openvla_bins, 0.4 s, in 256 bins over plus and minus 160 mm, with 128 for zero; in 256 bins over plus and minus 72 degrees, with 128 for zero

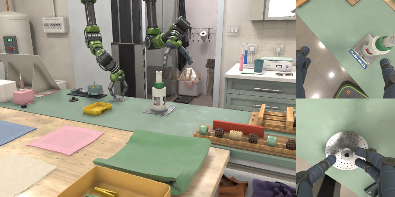R -180 -23 1614, 2 96 29, -93 12 -34, 34, tips 0 -26 145, 12 25 146, -12 24 146. L 161 -196 1444, 17 96 -21, -95 11 -28, 126, tips 0 75 145, 12 -74 147, -12 -74 147. Base. Camera 465, -2 -96 -28

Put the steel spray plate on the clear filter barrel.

128 134 130 128 128 128 69 128 128 128 128 128 128 128 128 128 128 128 128 128 128 128 255 128 128 128 128 128 128 128 128 128 128 128 128
